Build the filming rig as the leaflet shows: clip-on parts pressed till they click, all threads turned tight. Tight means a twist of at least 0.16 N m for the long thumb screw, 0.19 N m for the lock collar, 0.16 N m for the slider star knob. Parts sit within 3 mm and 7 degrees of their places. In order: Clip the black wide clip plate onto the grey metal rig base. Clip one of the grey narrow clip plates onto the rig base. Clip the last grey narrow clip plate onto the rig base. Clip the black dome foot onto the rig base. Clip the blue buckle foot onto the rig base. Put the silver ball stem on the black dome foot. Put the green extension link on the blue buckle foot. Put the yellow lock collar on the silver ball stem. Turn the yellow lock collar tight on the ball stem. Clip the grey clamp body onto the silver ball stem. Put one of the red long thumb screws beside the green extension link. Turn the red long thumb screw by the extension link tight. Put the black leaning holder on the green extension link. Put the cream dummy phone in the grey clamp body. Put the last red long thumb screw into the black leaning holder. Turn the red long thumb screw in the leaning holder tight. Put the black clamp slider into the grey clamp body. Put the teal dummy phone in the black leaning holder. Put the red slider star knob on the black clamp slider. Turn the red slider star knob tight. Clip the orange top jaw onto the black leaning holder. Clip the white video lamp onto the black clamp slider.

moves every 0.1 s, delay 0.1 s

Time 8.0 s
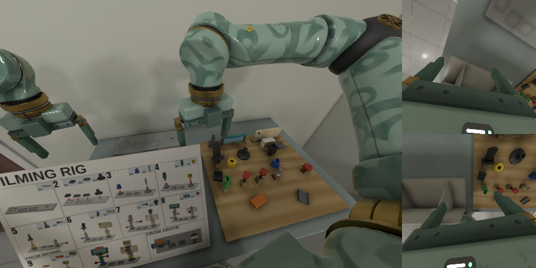C541 R502565316499600500591501541110e574511324 L405573318500600500591500541110e381533251

hold
R500498499 L500497499
R501493499e500495499 L500492499e501487498
R501486499e501488497 L501486499e503476496
R501481498e501483496 L501480498e504472496
R501477498e501481495 L501477498e505471496
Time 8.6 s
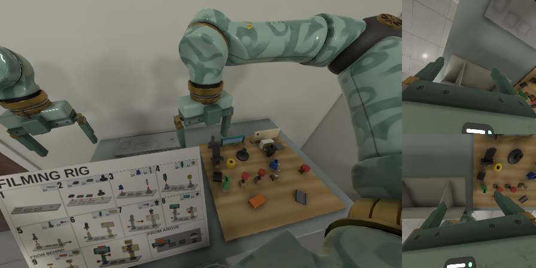C541 R501564317499600500591501541110e574512324 L405572319500600500591500541110e382531251

R500477499501500500500e501481495 L500477500e505473497
R500483500e500484496 L500482500e505481497
R500484500e501484497 L500483500e504482498
R500482500e501482497 L500483500e504480497
R500479499e501479496 L500480499e504477497
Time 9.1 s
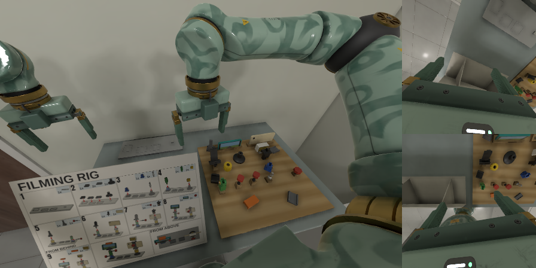C541 R500562320499600501591500541110e573512325 L403570322500600500591500541110e383528253

R500478499e501478496 L501478499e504476497
R500479500e501479496 L501479500e504477498
R500480500e501480496 L500480500e504478498
R500482500e501482497 L500482500e503481498
R500481500e501481497 L500481500e503480498
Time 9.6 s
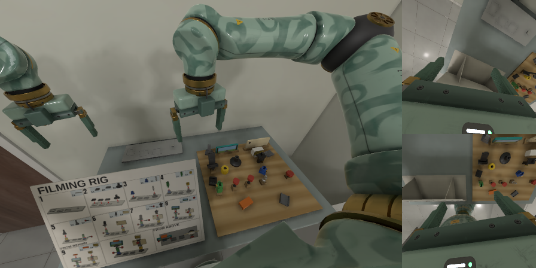C541 R498562323499600501591500541110e571512326 L402570325500600500591500541110e384526255

R500481499e501480497 L500481500e503479498
R500481499e501480497 L500480499e503479499
R500480500e501480497 L500480499e503479499
R500480500e500481497 L500481500e503480499
R500482500e500483498 L500483500e503482500
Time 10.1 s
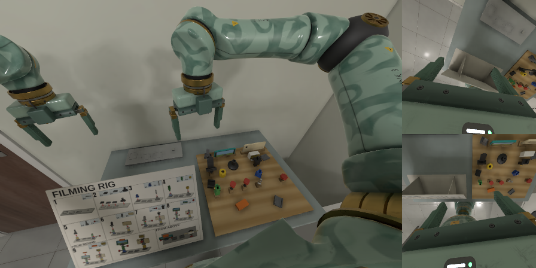C541 R497563326499600501591500541110e570512327 L401571328500600500591500541110e385526257

R501486500499500500500e500484499 L500485500e502483499
R500490500e501486499 L500489500e502486499
R500495500e500493500
hold
hold
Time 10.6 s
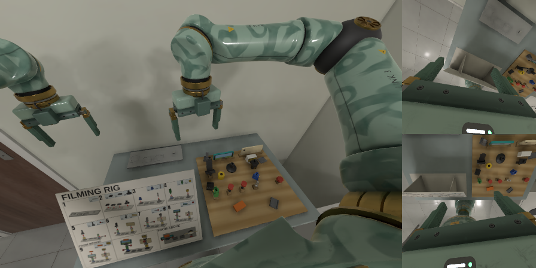C541 R496565327499600500591501541110e569512328 L400573329500600500591500541110e386526259

hold
hold
hold
B500501496
B499503489
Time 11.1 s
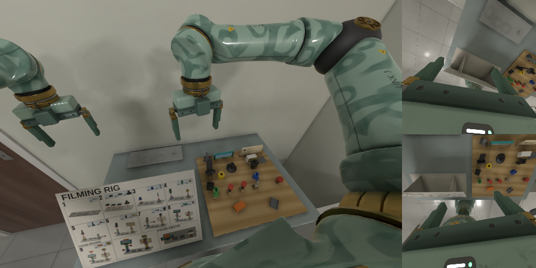C541 R497565327499600500591501541110e569512328 L400573329500600500591500541110e386526258

B498505481
B498507474
B497509466
B497511458
B497513452
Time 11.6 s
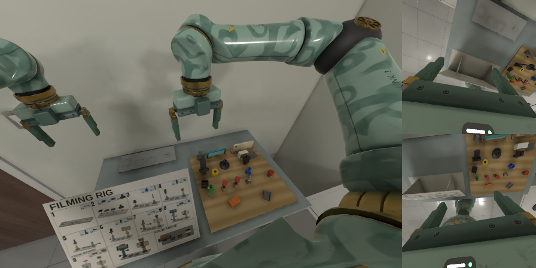C541 R497565327499600500591501541110e568512329 L400573329500600500591500541110e386526257

B496514445
B495515440
B495517434
B495519430
B495520426
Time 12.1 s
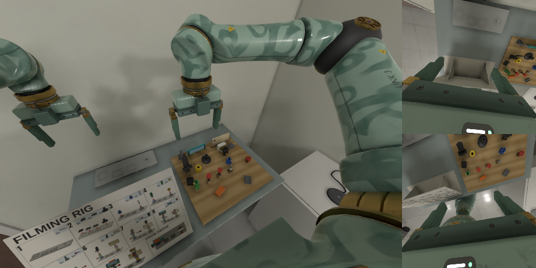C541 R496565327499600500591501541110e567512330 L400573329500600500591500541110e385526256

B495520423
B495521421
B495521420
B495521419
B494521419
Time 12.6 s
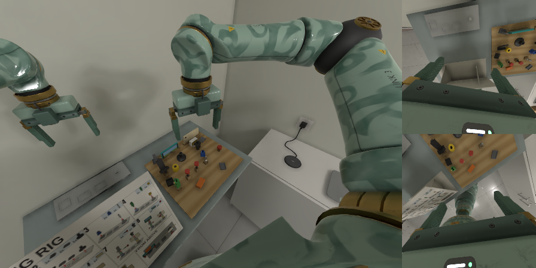C541 R497565327499600500591501541110e567512331 L400573329500600500591500541110e385526255

B494521420
B495521423
B495520425
B495519428
B495518433
